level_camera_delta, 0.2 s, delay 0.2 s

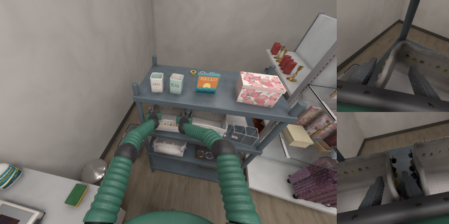R 127 756 726, 12 46 88, 99 0 -14, 41. L -121 755 760, -10 47 88, 99 0 11, 72. Base. Head 0 45. Camera 932, 0 71 71, 100 0 0

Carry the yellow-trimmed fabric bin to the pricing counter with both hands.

R500500501500500500460 L500501500500500500460 B500500500 E501500
